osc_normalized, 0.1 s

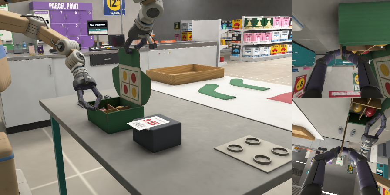R 549 -33 281, 12 76 -64, -98 1 -17, 0, tips 0 -6 145, 0 7 146. L 402 27 72, 0 -71 -71, 100 -1 0, 0, tips 0 7 145, 0 -6 146. Base. Camera 27 -927 358, 53 81 -24, 83 -55 -3

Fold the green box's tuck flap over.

[-0.030, 0.003, -0.002, 0.004, -0.018, 0.000, 0.99, 0.000, 0.000, 0.000, 0.000, 0.000, 0.000, 0.000, 0.000, 0.000, 0.000, 0.000, 0.000, 1.00, 0.000, 0.000, 0.000, 0.000, 0.000, 0.000, 0.000, 0.000, 0.000]
